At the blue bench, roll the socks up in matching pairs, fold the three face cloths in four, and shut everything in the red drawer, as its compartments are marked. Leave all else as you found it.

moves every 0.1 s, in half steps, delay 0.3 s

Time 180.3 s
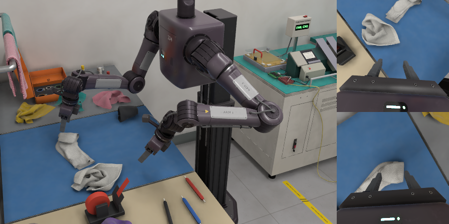C530 R387719600469595500507503600067e463693657 L479714538446582519534500594059e589666532

R504502520467502504504
R503502517467502504500
R505500513470502503500
R503498508482502500500
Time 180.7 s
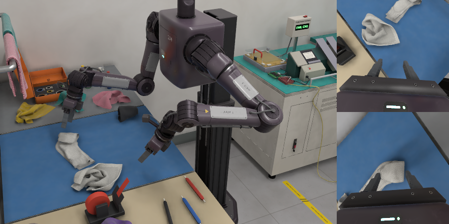C530 R388719604467591475508529596075e474697660 L479714538446582519534500594059e589666532

R500500504494500499500
hold
hold
hold
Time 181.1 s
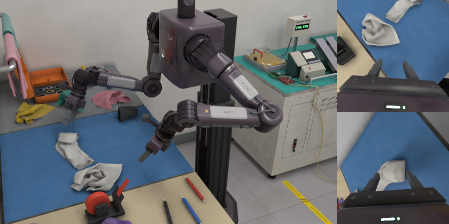C530 R389719605466586462508542590075e481698658 L479714538446582519534500594059e589666532

hold
hold
R500498500
hold
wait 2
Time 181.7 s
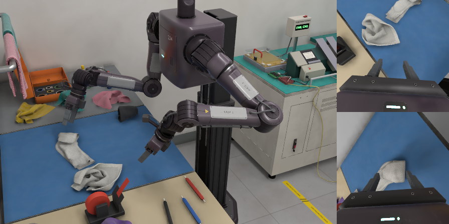C530 R389720605466586463508542590075e481698658 L479714538446582519534500594059e589666532

R502514510500508500495
R500530518500514500500e493510567
R501538521500516500500
R503538517500514500500
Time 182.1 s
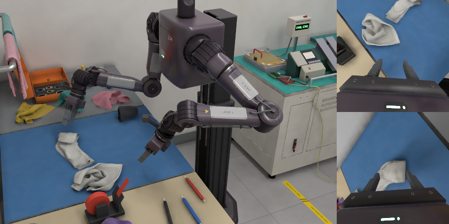C530 R388721605465586464510542590075e481699661 L479714538446582519534500594059e589666532

R503532508500508500495
R501524503502504501495
R500520500503502499495
R499516497503500499495
